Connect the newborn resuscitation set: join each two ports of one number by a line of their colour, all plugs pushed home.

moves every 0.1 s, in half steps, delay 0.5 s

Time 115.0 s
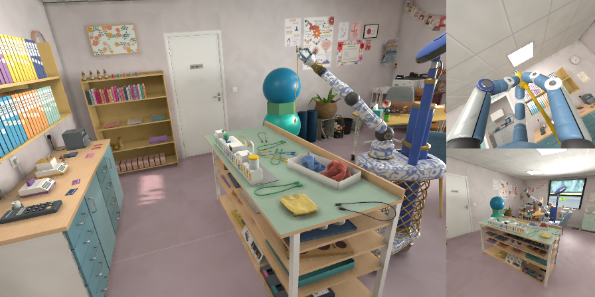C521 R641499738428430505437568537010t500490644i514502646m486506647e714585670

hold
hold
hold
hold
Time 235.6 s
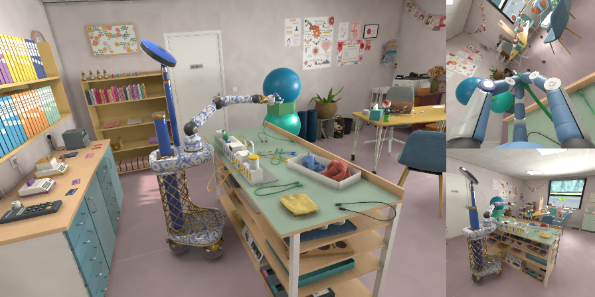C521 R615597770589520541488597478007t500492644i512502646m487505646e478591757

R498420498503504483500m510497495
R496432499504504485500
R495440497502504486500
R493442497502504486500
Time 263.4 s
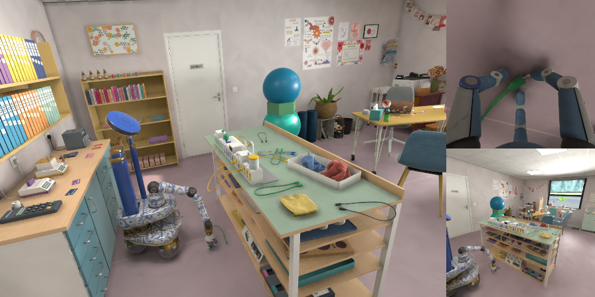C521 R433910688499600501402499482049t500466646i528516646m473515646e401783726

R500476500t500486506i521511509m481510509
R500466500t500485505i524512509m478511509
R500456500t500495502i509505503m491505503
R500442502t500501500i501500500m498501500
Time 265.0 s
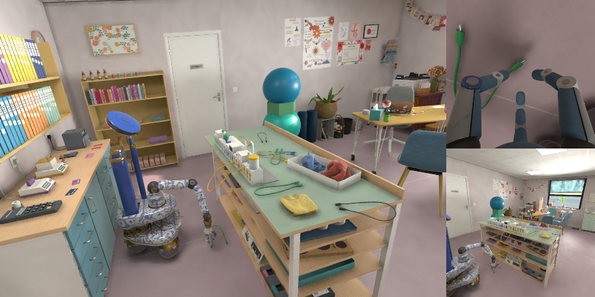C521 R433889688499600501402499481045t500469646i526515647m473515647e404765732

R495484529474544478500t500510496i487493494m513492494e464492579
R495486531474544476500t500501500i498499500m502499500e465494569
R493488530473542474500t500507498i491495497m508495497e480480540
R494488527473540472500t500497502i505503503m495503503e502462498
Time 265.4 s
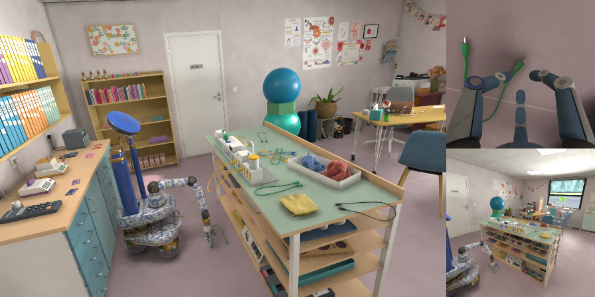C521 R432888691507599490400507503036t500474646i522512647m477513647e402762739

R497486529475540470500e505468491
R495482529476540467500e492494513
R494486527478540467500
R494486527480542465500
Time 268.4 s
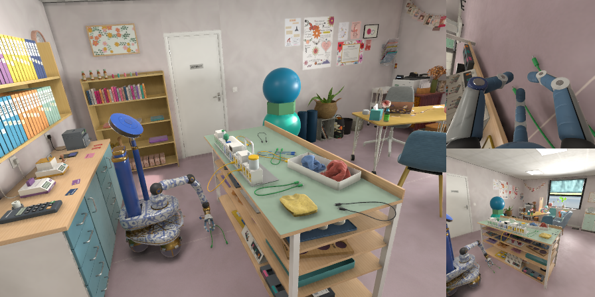C521 R435881712515559420487581557029t500477646i519511647m480511647e395769765

hold
hold
R492514489500508500500
R484530478500516500500
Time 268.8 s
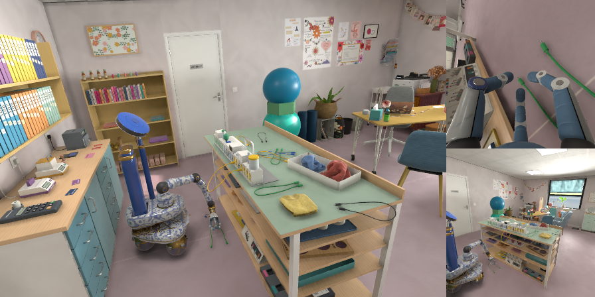C521 R446881715515558420487581557029t500477646i519511647m480511647e407769769

R476546467500522500500
R471556458500528500500
R468560457500530500500
R471556460500528500500
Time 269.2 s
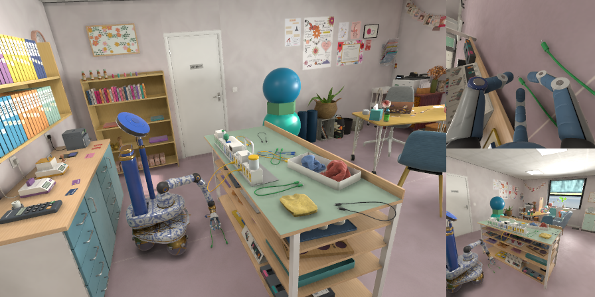C521 R446881715515559420487581557029t500477646i519511647m480511647e407769769

R476544467500522500500
R484530476502516500500
R492516489
hold
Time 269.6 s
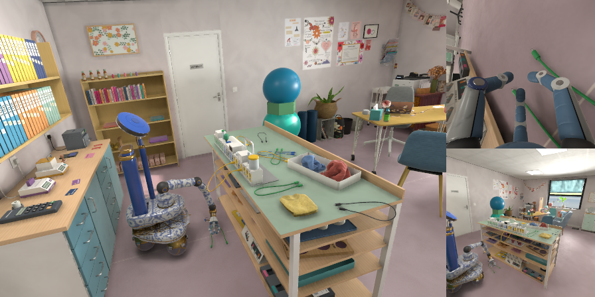C521 R441891709501558419497581558029t500477646i519511647m480511647e410778762

R500500500500500500500
hold
hold
R497508482
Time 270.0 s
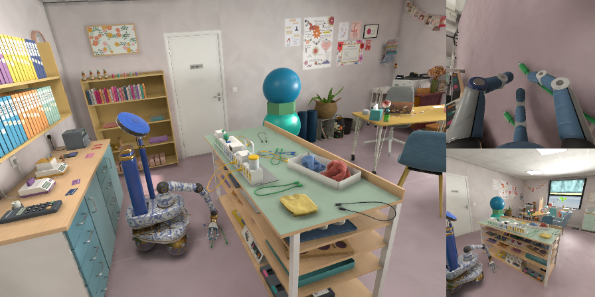C521 R435900702487558420507582557029t500477646i519511647m480511647e412789753

R496516466500502500500
R496520462500504500500
R496520466
R496518476
R498514486
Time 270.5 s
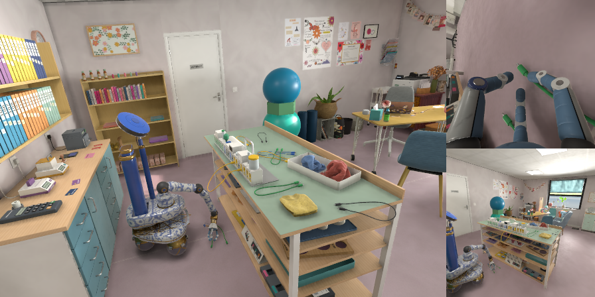C521 R435901702486558420508581558029t500477646i519511647m480511647e412790752

R499514492
R499514492
R499510494
hold
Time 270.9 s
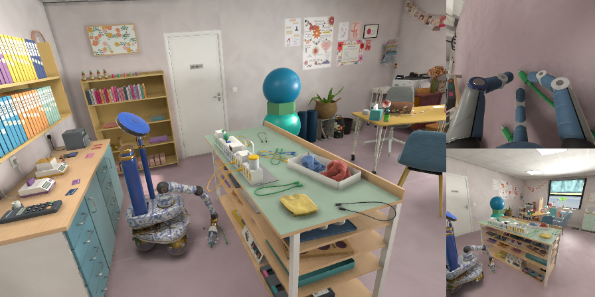C521 R434905694484558420509581557029t500477646i519511647m480511647e412794748

hold
Ri500502500m499503501
Rt500502500i497501500m502501501
Rt500508500i492497500m507498500
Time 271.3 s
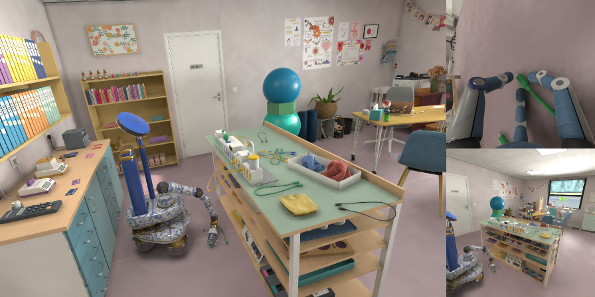C521 R434908692484558420509581557029t500477646i519511647m480511646e411797746

R498504500t500511500i490496500m510496500
R500506500t500501499i498500499m503500499
R500504500t500502498i495498497m506498497
R500504500t500503498i492498496m508498496
R500504500
Rm507499497
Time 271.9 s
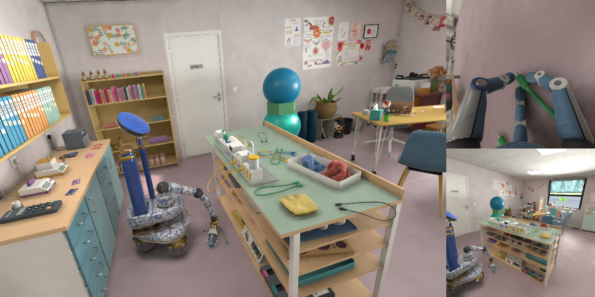C521 R434909691485558420509581557019t500482646i516508647m484508646e411797745

R498502500
hold
hold
R500502498
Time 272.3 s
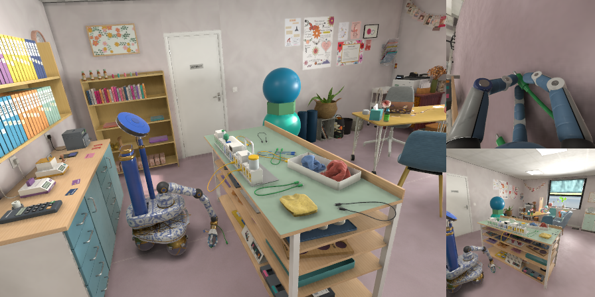C521 R434910692485558420509581557012t500487645i514505645m487504645e411799745

hold
hold
hold
Rm507501498
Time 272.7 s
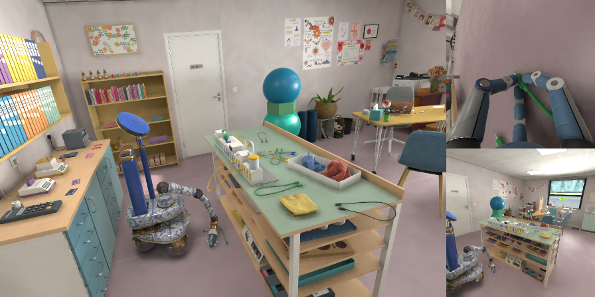C521 R434910692485558420509581557011t500487645i514504645m486504645e411799745

R500492498
R498472498t500502499
R500442500t500501499m507499497
R500416500
R500412500
R500426500
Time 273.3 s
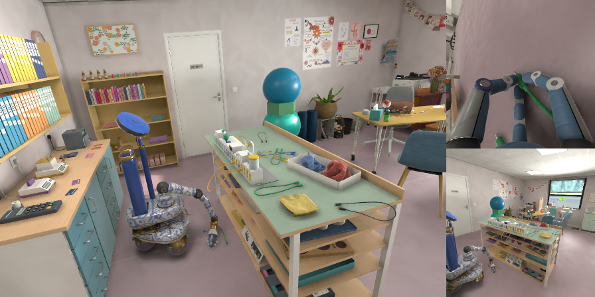C521 R434910692485558420509581558011t500487645i514504645m487504645e411799745

R500452500m508499497
R500480500
hold
hold
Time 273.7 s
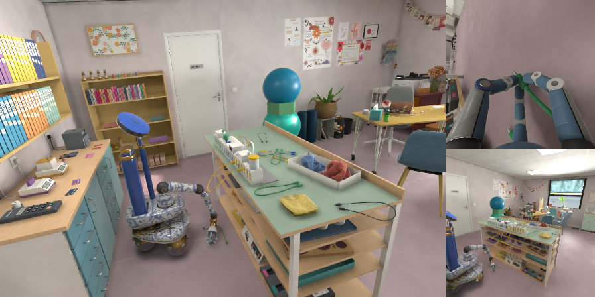C521 R434899692485558420509581558011t500488644i514505646m487505645e415786750

hold
hold
R500498500
R500494500
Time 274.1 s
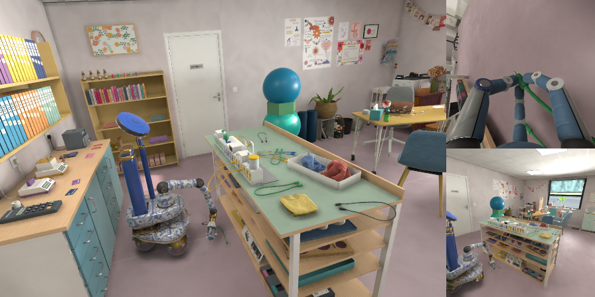C521 R433888692485558420508581558011t500488644i514505646m487505645e416775752

R500490500e501488496
R500482500e501482496
R500476500e500478498
R500472500i492499496e500472500
R500464500e500464500
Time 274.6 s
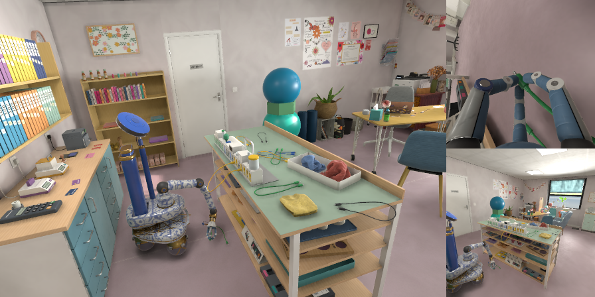C521 R433888692485558420508581557011t500488644i514505646m487505646e416775752

R500458500t500499500e500458500
R502452500e500454500
R500448500e500450500
R500446500i493499497e500446502
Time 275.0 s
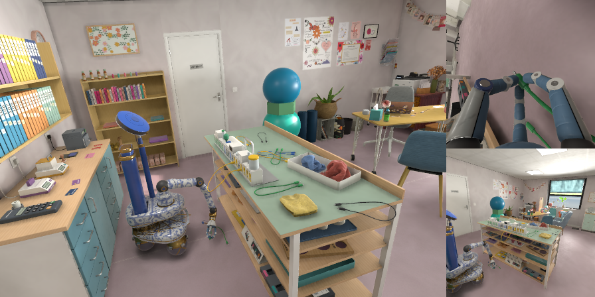C521 R434884692485558420508581557011t500488644i514505646m487505646e416771752

R500452500t500501500m507499497e500452500
R500454500e500454500
R498456500e500456500
R500454500e500456500
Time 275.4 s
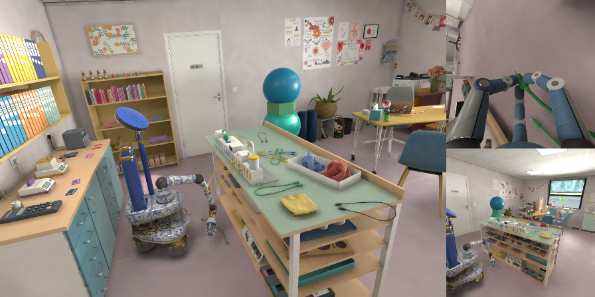C521 R434875692485558420508581557012t500487644i514505645m487505646e416762752

R500454500e500456500
R500456500e500456500
R500460500e500460498
R500458500e500458498
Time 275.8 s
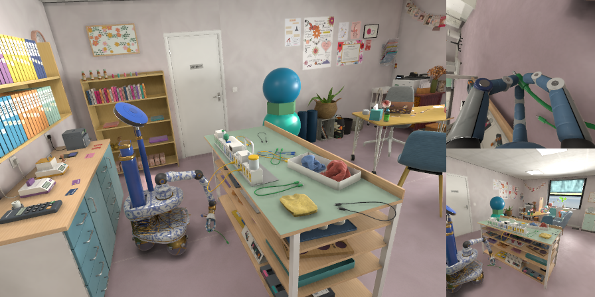C521 R434864692485558420508581558012t500488644i514505645m487505646e416751752

R500456500e500456500
R500458500e500458500
R500456500e500456500
R500458500e500458500
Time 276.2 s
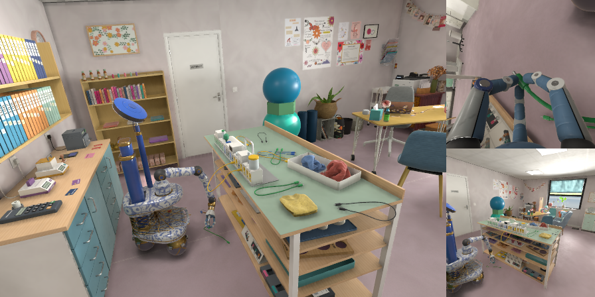C521 R434855692485558420508581558012t500488644i514505645m487505646e416741752

R500460500e500460500
R500460498e500460500
R500460500e500460500
R500462500e500462500
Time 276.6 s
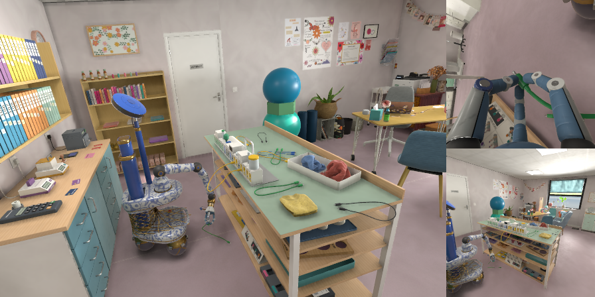C521 R434845692485558420508581558012t500488644i514505645m487505646e416732752

R500462500e500462500
R500460500e500460500
R500460500e500460500
R500462500e500462500
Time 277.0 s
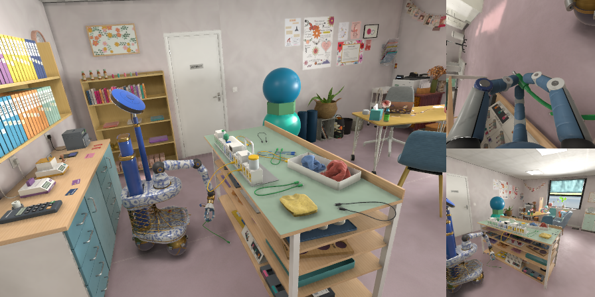C521 R434835692485558420508581558012t500488644i514505645m487505646e416723752

R500464500m508499497e500464500
R500464500e500464500
R500464500e500464500
R500464500e500464500
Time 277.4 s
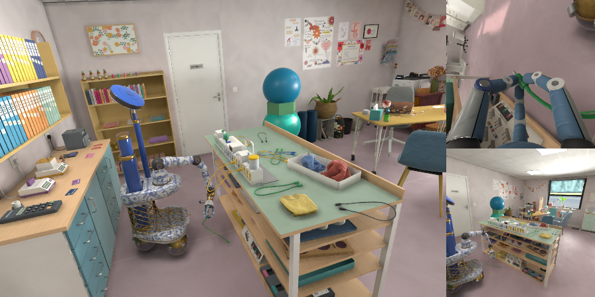C521 R434827692485558420508581558012t500488644i514505645m487505646e416714752

R500464500e500464500
R500466500e500466500
R500468500e500468500
R500468500e500468500
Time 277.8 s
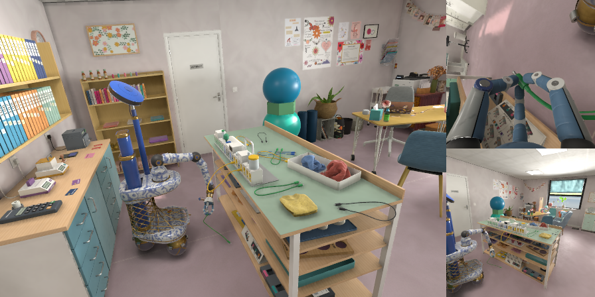C521 R434820692485558420508581558012t500488644i514505645m487505646e416706752

R500466500e500466500
R500468500e500468498
R500462500e500462500
R498462500i492499497e500462500
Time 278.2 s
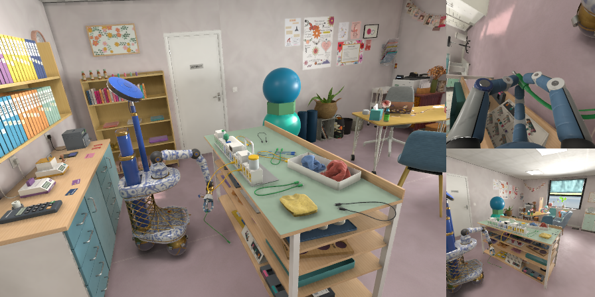C521 R434811692485558420508581558012t500488644i514505645m487505646e416698752

R498462500e500462500
R500462500e500462500
R500462500e500464500
R500466500e500468498
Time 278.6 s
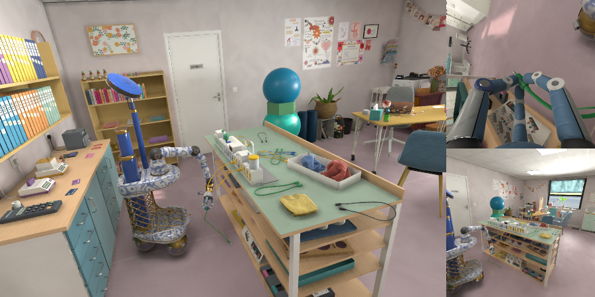C521 R434805692485558420508581557012t500488644i514505645m487505646e416691752

R500474500e499474496
R500482500e500482498
R500486500
hold
